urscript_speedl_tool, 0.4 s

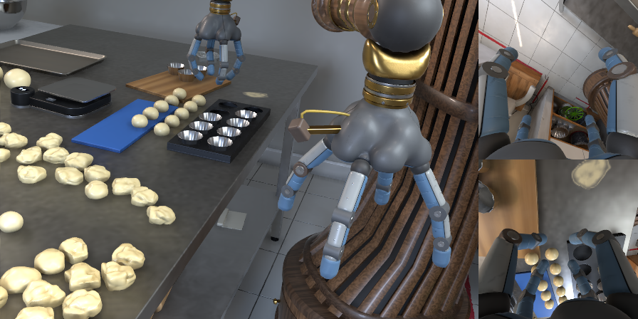R -29 456 1554, 0 100 0, 31 0 -95, 68, tips 0 -44 179, 43 0 179, 0 44 179, -43 0 179. L 199 378 627, 0 100 0, -87 0 50, 195, tips 0 110 179, 110 0 179, 0 -110 179, -110 0 179. Base. Camera 543, 4 42 90, 100 -9 0

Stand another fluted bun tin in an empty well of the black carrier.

speedl(in_tool([-0.050, -0.230, 0.011, -0.01, -0.01, 0.19]), a=5) # right
rq_move(166) # right
set_thumb([0.000, 0.000, 0.000]) # right
set_index([0.000, 0.000, 0.000]) # right
set_middle([0.000, 0.000, 0.000]) # right
set_ring([0.000, 0.000, 0.000]) # right
speedl(in_tool([-0.001, 0.001, -0.001, 0.00, 0.00, 0.00]), a=5) # left
rq_move(0) # left
set_thumb([0.000, 0.000, 0.000]) # left
set_index([0.000, 0.000, 0.000]) # left
set_middle([0.000, 0.000, 0.000]) # left
set_ring([0.000, 0.000, 0.000]) # left
set_base([0.000, 0.000, 0.000])
